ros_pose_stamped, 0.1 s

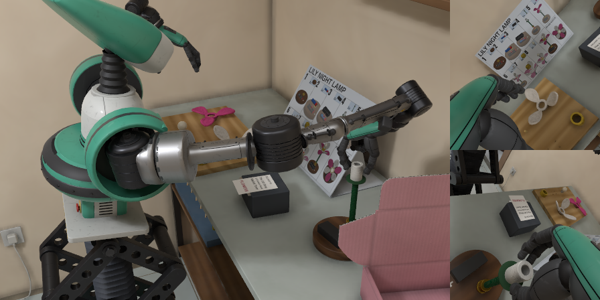R 575 -240 1022, -1 0 -100, -54 84 0, 34, tips 15 22 124, 23 71 125, 6 71 125, -10 40 66, -21 40 59. L 283 321 1137, -1 -1 -100, -96 29 0, 96, tips 15 12 123, 21 -106 124, 4 -106 125, -13 -107 122, -28 -104 102. Base. Camera -59 -1135 1649, 28 84 -47, 94 -34 -4
right_pose: {position: {x: 0.5751, y: -0.2400, z: 1.0219}, orientation: {x: 0.279, y: -0.960, z: 0.001, w: 0.004}}
right_gripper: {position: 0.0341}
right_thumb: {thumb_x: 0.0149, thumb_y: 0.0219, thumb_z: 0.1241}
right_index: {index_x: 0.0234, index_y: 0.0710, index_z: 0.1250}
right_middle: {middle_x: 0.0058, middle_y: 0.0710, middle_z: 0.1250}
right_ring: {ring_x: -0.0098, ring_y: 0.0403, ring_z: 0.0656}
right_little: {little_x: -0.0214, little_y: 0.0396, little_z: 0.0591}
left_pose: {position: {x: 0.2834, y: 0.3206, z: 1.1370}, orientation: {x: 0.596, y: -0.803, z: 0.001, w: 0.005}}
left_gripper: {position: 0.0960}
left_thumb: {thumb_x: 0.0151, thumb_y: 0.0120, thumb_z: 0.1231}
left_index: {index_x: 0.0211, index_y: -0.1057, index_z: 0.1242}
left_middle: {middle_x: 0.0040, middle_y: -0.1062, middle_z: 0.1253}
left_ring: {ring_x: -0.0125, ring_y: -0.1069, ring_z: 0.1215}
left_little: {little_x: -0.0281, little_y: -0.1044, little_z: 0.1022}
base: {forward: 0.0000, left: 0.0000, turn_left: 0.000}

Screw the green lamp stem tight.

right_pose: {position: {x: 0.5742, y: -0.2402, z: 1.0215}, orientation: {x: 0.277, y: -0.961, z: 0.003, w: 0.006}}
right_gripper: {position: 0.0342}
right_thumb: {thumb_x: 0.0151, thumb_y: 0.0220, thumb_z: 0.1241}
right_index: {index_x: 0.0235, index_y: 0.0702, index_z: 0.1250}
right_ring: {ring_x: -0.0098, ring_y: 0.0405, ring_z: 0.0649}
right_little: {little_x: -0.0212, little_y: 0.0395, little_z: 0.0584}
left_pose: {position: {x: 0.2832, y: 0.3204, z: 1.1369}, orientation: {x: 0.596, y: -0.803, z: 0.001, w: 0.005}}
